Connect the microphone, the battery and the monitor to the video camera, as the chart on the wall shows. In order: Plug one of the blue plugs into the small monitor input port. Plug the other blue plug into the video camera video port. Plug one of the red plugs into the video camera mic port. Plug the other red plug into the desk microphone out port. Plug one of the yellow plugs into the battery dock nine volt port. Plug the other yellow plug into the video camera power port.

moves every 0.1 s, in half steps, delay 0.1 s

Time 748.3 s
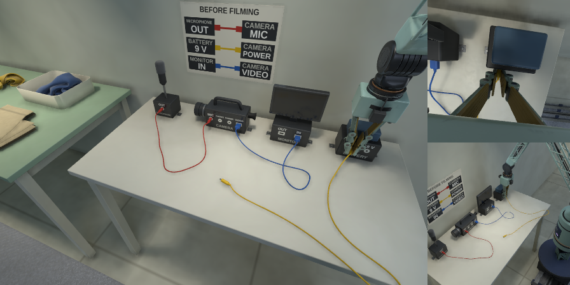C541 R625639401503600508593500463011e605456331

R500500498500500500500
hold
R499500498
hold
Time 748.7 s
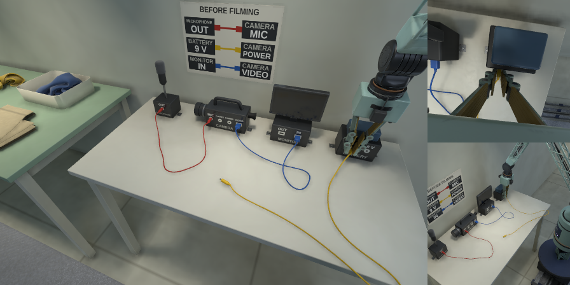C541 R625639401503600508593500463020e605456331

hold
R498484493
R492454482
R468434470500496500500
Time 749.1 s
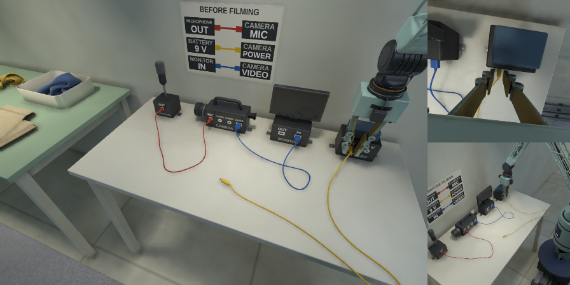C541 R625638400503600507593500463027e604455330

R431436463500486500500
R400456461498474500500
R383478465498464500500
R375498472498456501500
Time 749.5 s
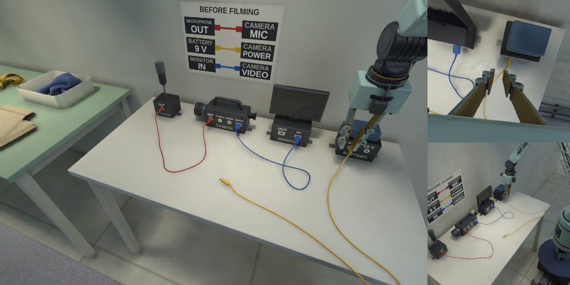C541 R612625393503600509596500473027e595446317

R371504473497454503500
R371506473497454503500
R371506473497454503500
R371506473499454506500
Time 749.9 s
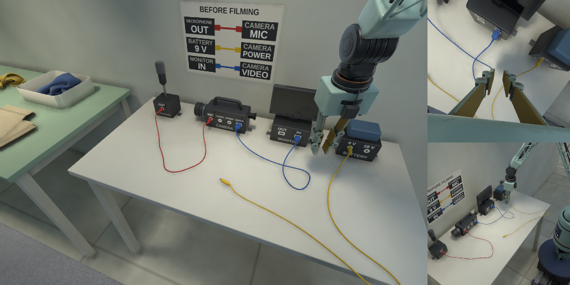C541 R585625387502600509600498505027e581443313

R371506471499454506500
R371506471499454506500
R369506472497454505500
R371506473497454505500
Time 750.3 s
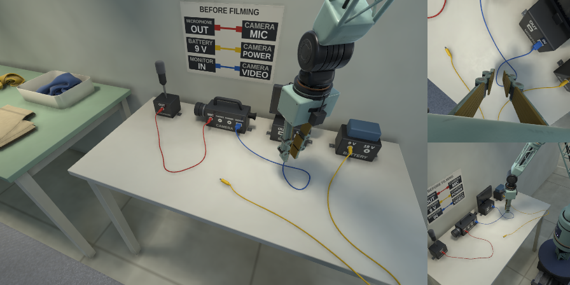C541 R558626382500600509593497538027e568442311

R371508473496454507500
R373510473498454508500
R374518476498456508500
R390532479499464506500
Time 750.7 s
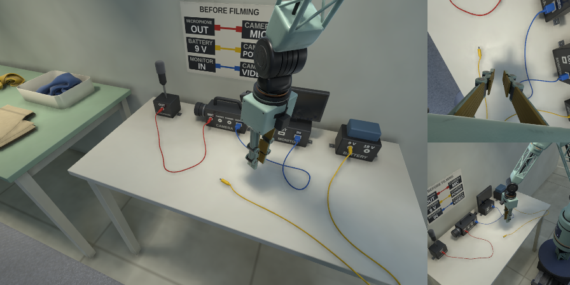C541 R531627377497600507575497566027e554444310

R415552487497478505500
R444560495499488506500
R471560499499496506500
R489546502
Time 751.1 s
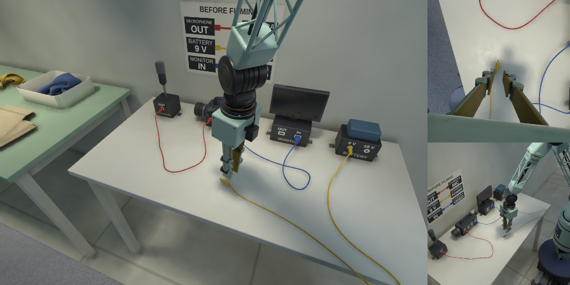C541 R512636374496600506562498579027e541450316

R497530503
R498516501
hold
hold
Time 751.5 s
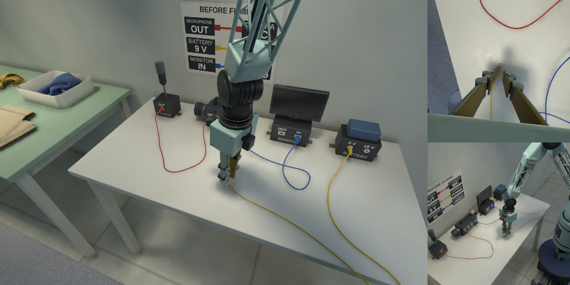C541 R511644374494600505562500579027e539454322

hold
hold
R498512500
R498524501
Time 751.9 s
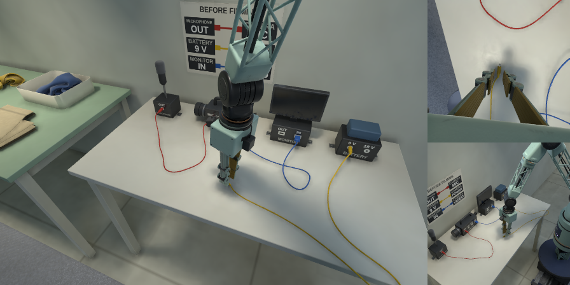C541 R511644374494600505562500579027e539454322

R498528501
R500520500
R500510500
R500506502
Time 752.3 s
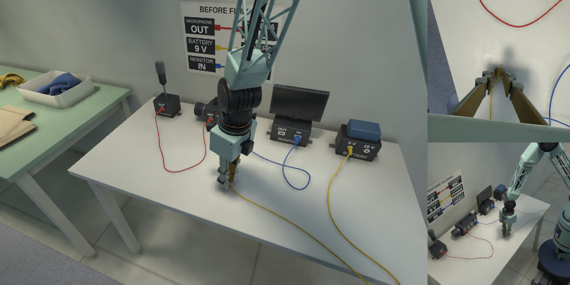C541 R510649375494600505562500579027e537457326

hold
R500502500
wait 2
R500502500500500500473
hold
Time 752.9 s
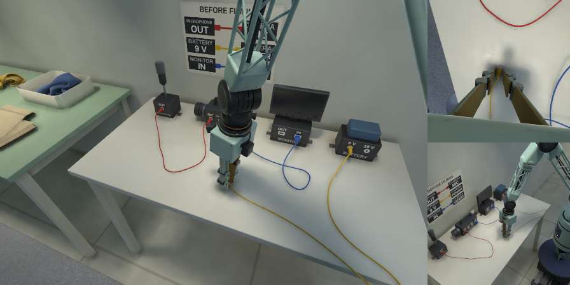C541 R510649375493600505562500579027e537457326

hold
hold
hold
hold
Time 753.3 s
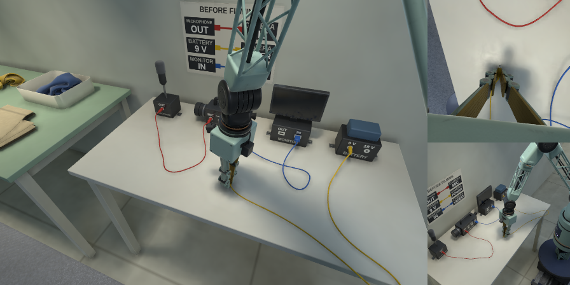C541 R510650375493600505562500579011e537458326

R499472504
R499440512500504500500
R499416531500524500500
R497420553500544500500
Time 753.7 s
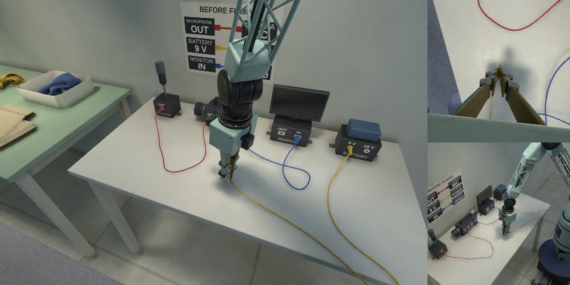C541 R510641376493600506564500577011e539454322

R496438577498558500500
R495460598500566500500
R494480610500570500500
R494490610502570499500
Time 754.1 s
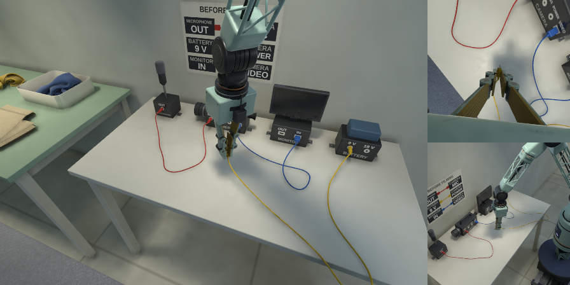C541 R510629393496600506591501542011e542451320

R493496612504570499500
R493498612504570499500
R498504611504568499500
R501514607504564499500
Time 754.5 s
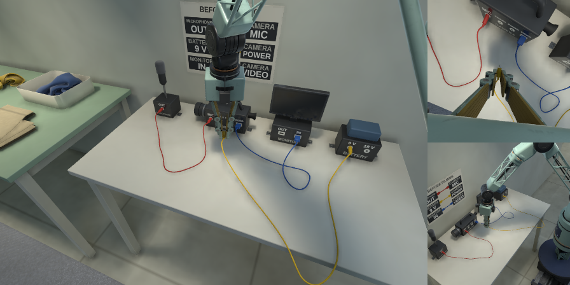C541 R509628417501600506600500491011e540460331

R503524596506544499500
R507532582506524499500
R510538560
R511538540
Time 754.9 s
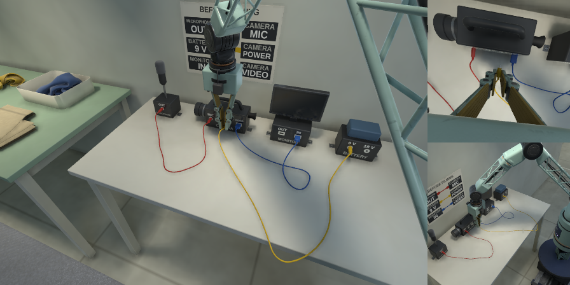C541 R510633436503600505593499464011e539471345

R508530525506500501500
R506518516
R502508507
hold
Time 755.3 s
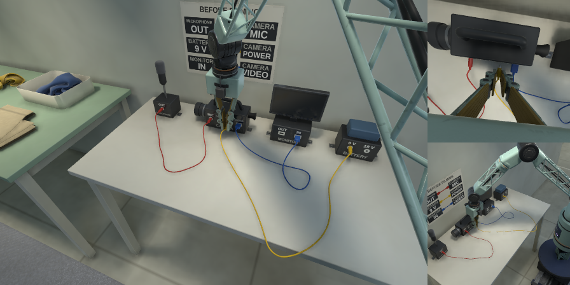C541 R512639440503600507593500464011e539476350

hold
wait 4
R501500502
R504502507
R504502509498502500500
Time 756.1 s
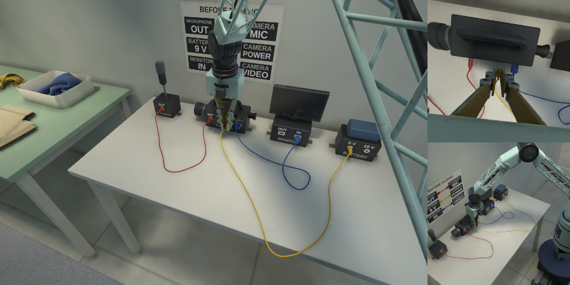C541 R512639441503600508593500464011e539476350

R504500509
R504498509500500500500
R504500509
R504502509
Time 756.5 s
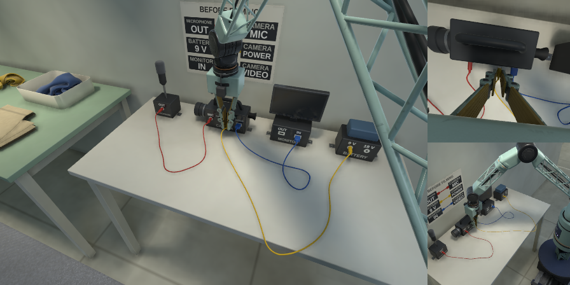C541 R513639443503600507593500463011e539478352

R505502512
R505502514
R504502515
R504502515
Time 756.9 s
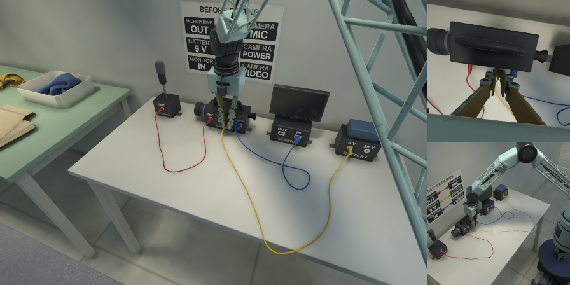C541 R513639444503600506593500463011e540479353

R504502515
hold
hold
R501502502
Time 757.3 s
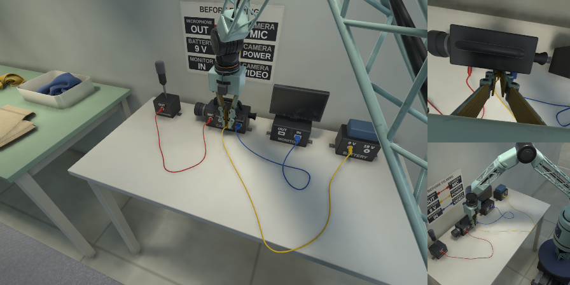C541 R513639445503600506593500463011e540479353

R498500500
R499500498
hold
hold
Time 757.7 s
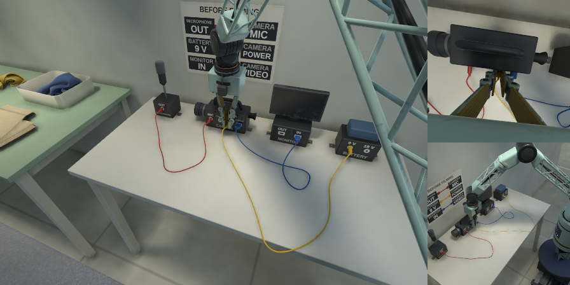C541 R513639445503600507593500463011e540478352

R500500498500500500519
hold
hold
hold
hold
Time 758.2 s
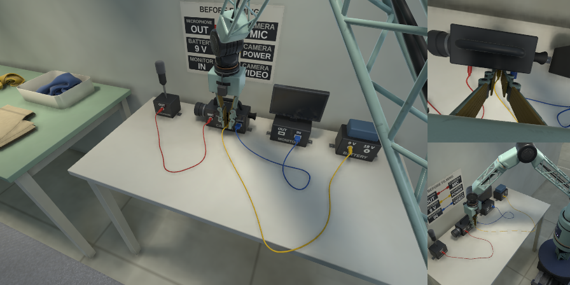C541 R513639444503600508593500463023e540478352

hold
R499486496
R494458484
R488430466
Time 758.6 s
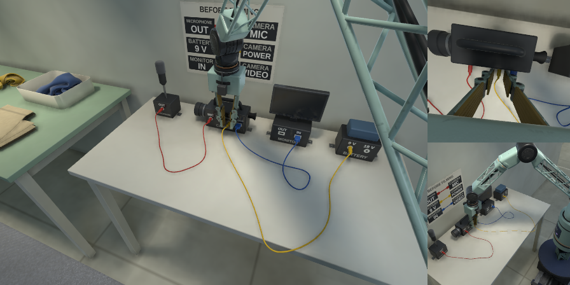C541 R513637444503600507593500463030e540478352

R480416448
R475422434
R472436427
R475452434
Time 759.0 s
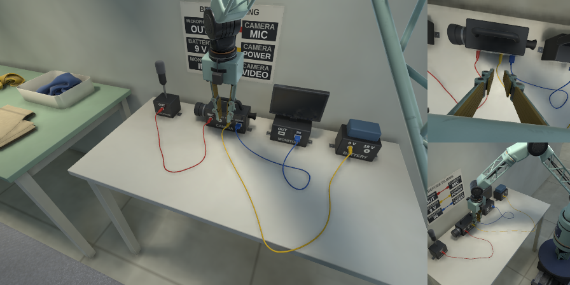C541 R508620432503600509593501463030e540466339

R479466443
R484476457
R489484470
R492492482
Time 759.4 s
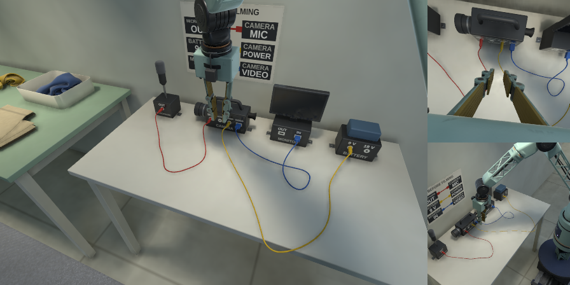C541 R504613421503600509593500463030e540458328

hold
hold
hold
hold
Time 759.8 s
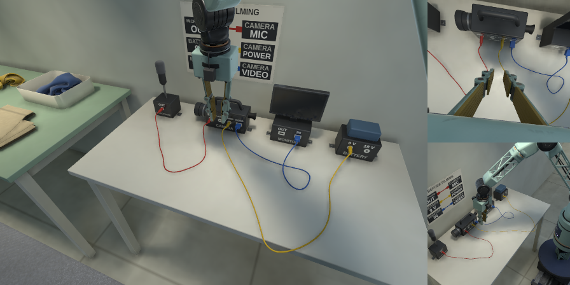C541 R504612420503600508593500463030e539457327

hold
hold
hold
hold
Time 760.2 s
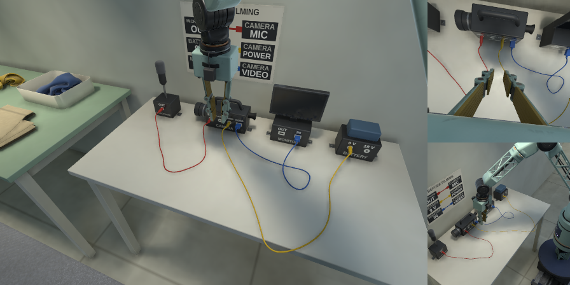C541 R504612420503600507593500463030e539457327

hold
hold
hold
hold
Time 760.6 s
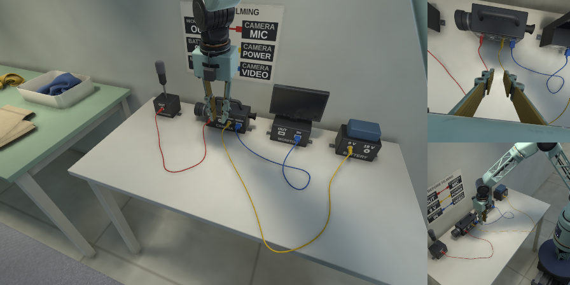C541 R504612420503600507593500463030e539457327

done
